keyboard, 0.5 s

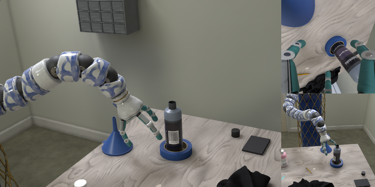R -25 611 1121, 47 88 5, 88 -47 5, 130, tips 0 -73 147, 63 36 147, -63 36 147. Camera 703, -3 38 92, 100 8 0

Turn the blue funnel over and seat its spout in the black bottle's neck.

> a19 r16 s4 i2 e2 l5 x9 thumb 0 3 0 index -2 0 0 middle 2 0 0
